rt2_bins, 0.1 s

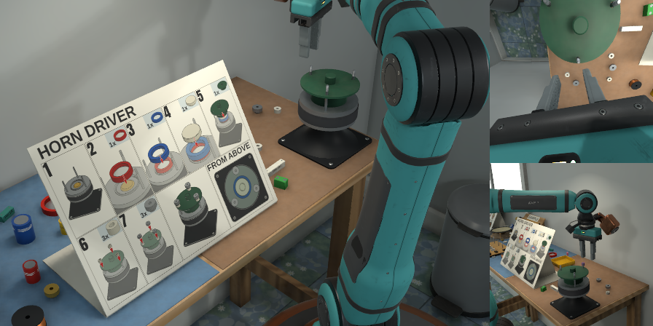R 445 -188 208, 0 0 -100, -39 92 0, 38. Base. Camera -501 712 818, 65 -50 -58, -61 -79 0

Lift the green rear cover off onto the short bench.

0 116 128 127 128 127 111 167 128 128 128
